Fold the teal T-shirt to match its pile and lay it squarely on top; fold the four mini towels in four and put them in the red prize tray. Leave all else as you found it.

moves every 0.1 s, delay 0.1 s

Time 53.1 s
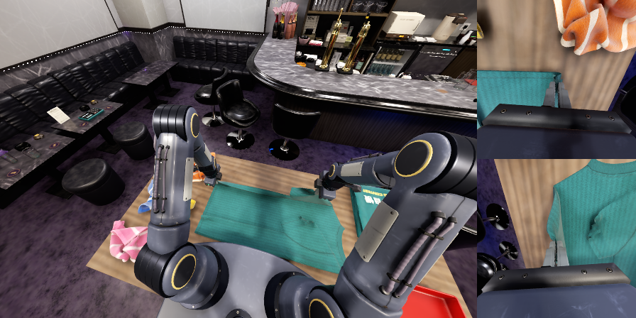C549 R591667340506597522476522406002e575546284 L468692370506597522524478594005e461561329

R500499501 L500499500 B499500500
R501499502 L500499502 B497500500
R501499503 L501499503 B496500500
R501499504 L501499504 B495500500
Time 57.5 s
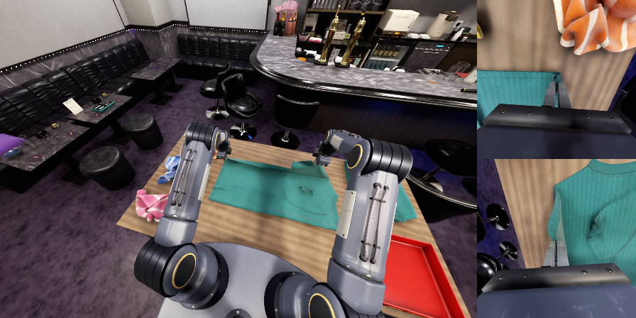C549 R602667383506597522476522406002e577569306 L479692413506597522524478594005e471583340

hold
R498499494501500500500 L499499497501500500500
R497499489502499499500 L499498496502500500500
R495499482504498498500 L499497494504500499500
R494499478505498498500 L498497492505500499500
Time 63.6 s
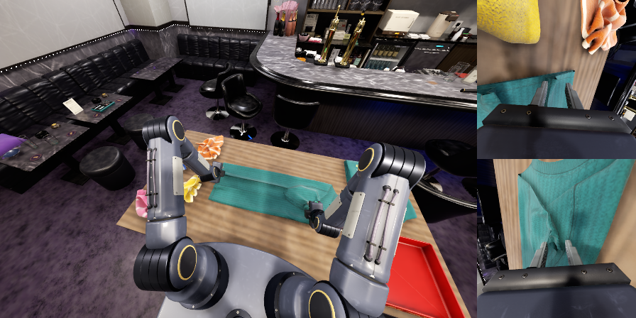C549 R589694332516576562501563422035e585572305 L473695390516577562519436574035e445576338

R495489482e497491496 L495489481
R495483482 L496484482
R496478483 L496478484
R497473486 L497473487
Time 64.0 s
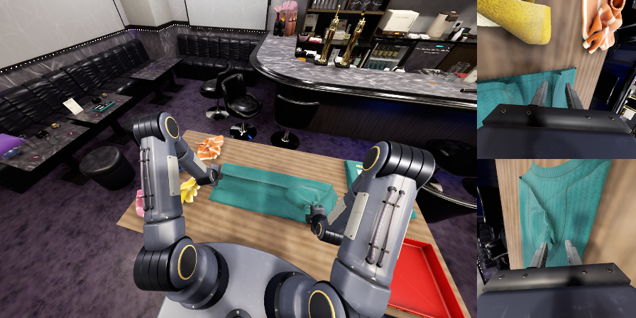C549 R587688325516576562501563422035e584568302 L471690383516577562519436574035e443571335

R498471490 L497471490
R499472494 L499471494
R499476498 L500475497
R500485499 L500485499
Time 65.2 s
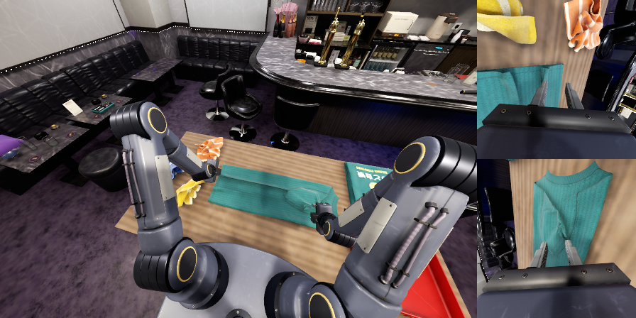C549 R586674323516576563501563423035e583552288 L470676381516577562519436574035e441557325

B544503500
B533502500
B516501500
hold
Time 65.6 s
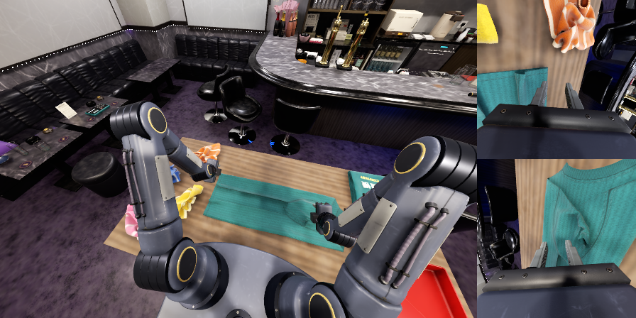C549 R586675321516577562501563422035e582552286 L470677379516577562519436575035e441557322

hold
hold
hold
hold
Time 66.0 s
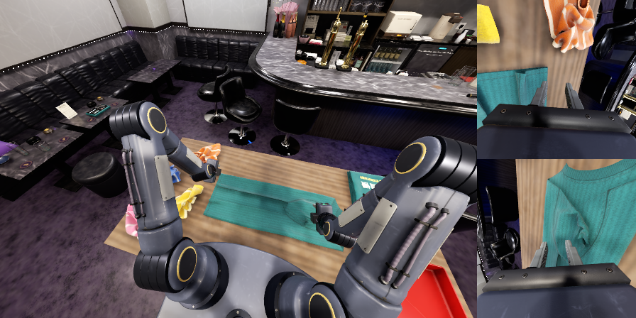C549 R586675322516576563501563423035e583552289 L470676380516577562519436574035e441557325

hold
hold
R491500499499498500500 L501499499499502501500
R480500500497496499500 L501500500498505502500
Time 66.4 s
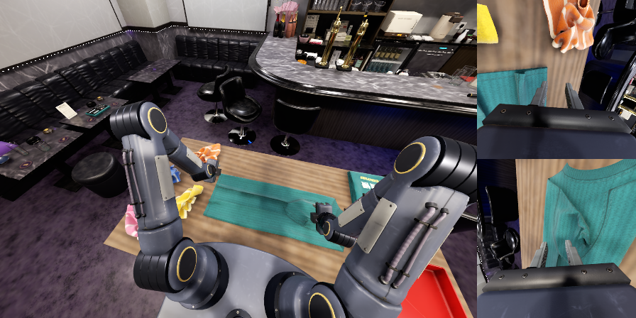C549 R586675322516576562501563422035e583552288 L470676380516577562519436574035e441557325

R466500501495493498500 L502500502497508504500
R457500501494490498500 L502501502496510505500
R453501501493489498500 L504500502495512506500
R452501501493489498500 L504500501495512506500
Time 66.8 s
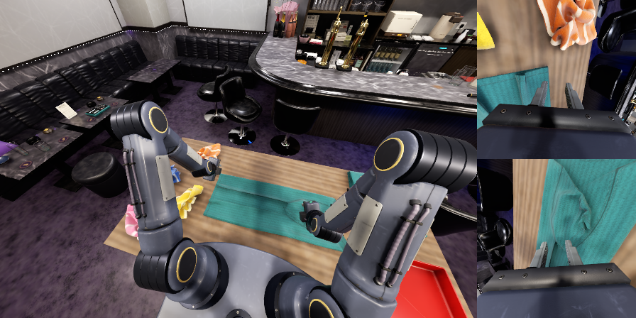C549 R572675323511580558511557419035e573550291 L471677381518581556532441574035e442557325

R453501501493489498500e452493500 L503500501495512506500
R453501500493489498500e451493497 L503501500495512506500
R453501501492489498500 L503501501495513506500
R454501501492489498500 L503501501495513506500
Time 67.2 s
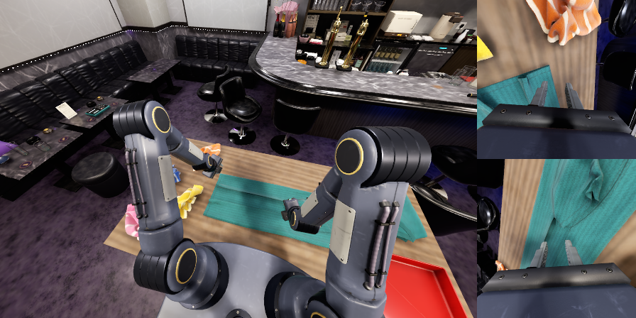C549 R553676323505586551526548416035e554547291 L473677381520586546549450571035e445556324

R453501502492488497500 L503502501495513506500
R453502501492487497500 L503502500494513506500
R453502501492487498500 L503502500494514507500
R454502502492487498500 L503502500494514507500
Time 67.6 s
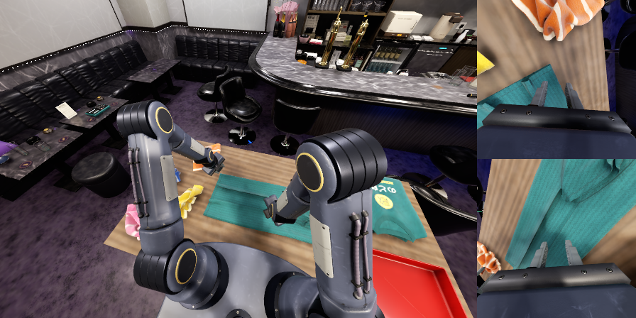C549 R534677324501591541542537417035e536546286 L474678382520591536566460564035e446557325

R454502502491487498500 L502502500494514507500
R455502502491487497500 L501502499495514507500
R456502502491487497500 L502502499495515507500
R457502502491486498500 L502503499494515507500
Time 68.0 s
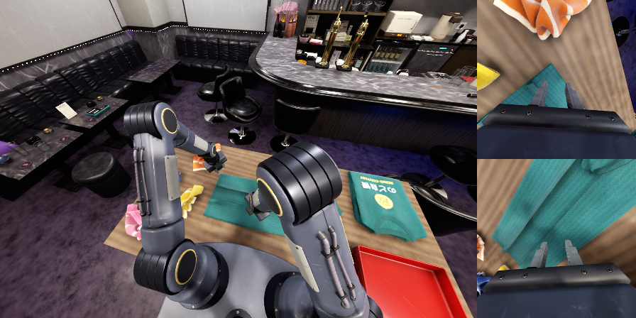C549 R515678325498596530558525422035e520548280 L475679382517595524581472552035e448558327

R459503503491486498500 L502503500494515507500
R461503503492487498500 L501503499494514507500
R461503503492487498500 L501503498494515507500
R462503503491487498500 L500503498494515507500
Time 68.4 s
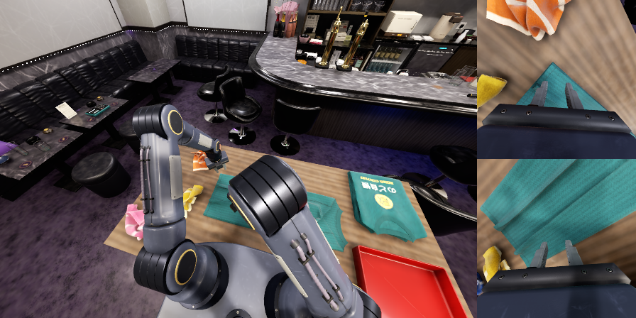C549 R498679327497599517572514432035e509553278 L475681382511599513592485535035e450561329

R463503504491487497500 L501504498494515507500
R465504505492487497500 L500504498494514507500
R465505505493487498500 L500505498495515506500
R467507506494487499500 L499507498497516505500
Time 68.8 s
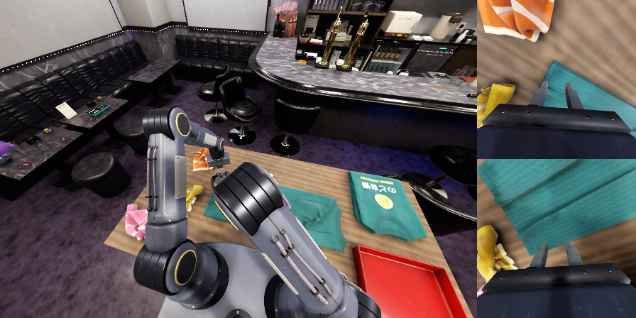C549 R483681329500600504584503446035e503560280 L475683382503600503599496516035e453564332

R470514506497487500500 L499513498498516503500
R470523506499487500500 L500520499499516501500
R472531506500487500500 L501526499500517500500
R474533506500488500500 L501528499501516500500
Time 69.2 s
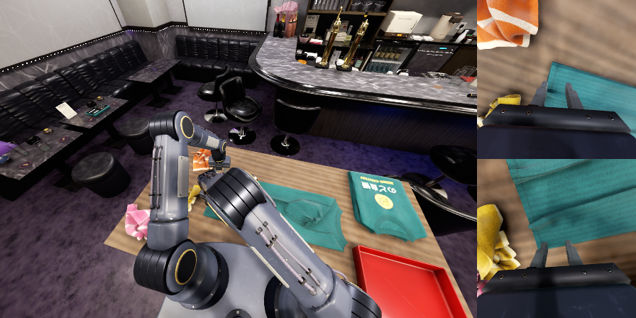C549 R470688332501600500593499462035e498570285 L474690382500600499600500493035e454570335

R480529505501490501500 L501524499501513500500
R486521503501493501500 L501518499500510500500
R493510501501496501500 L501509498
hold
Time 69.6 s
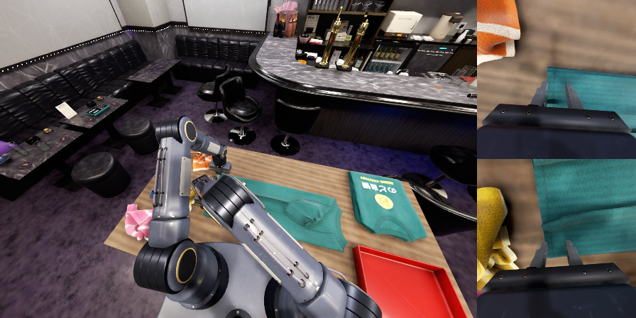C549 R462699334500600500597500475035e493583289 L475699382500600500597500475035e454577339

R500500499
R501499499500500500500
hold
R501499499
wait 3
L501498499
hold
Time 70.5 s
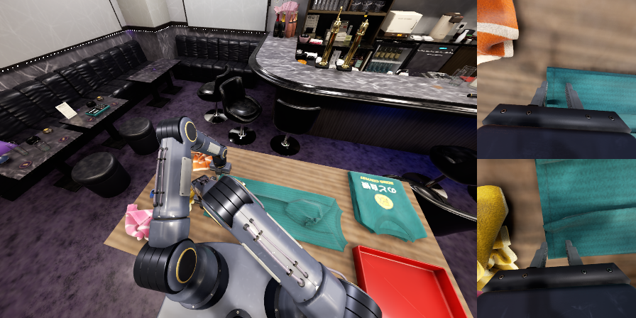C549 R462699334500600500597500475035e493584289 L475699382500600500597500475035e454577340

hold
hold
R502500498500500500506 L502500499500500500506
R504502498 L504502498
R505503498 L505503498
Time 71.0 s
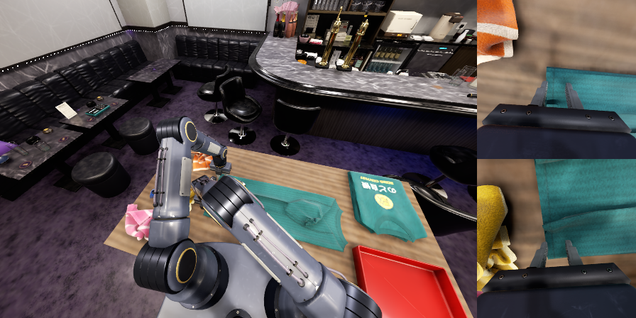C549 R462699334500600500597500475035e493584289 L475699382500600500597500475035e454577340

R504503498 L503503499
R501503498 L501502499
R500503499 L500502499
R500503499 L500502499
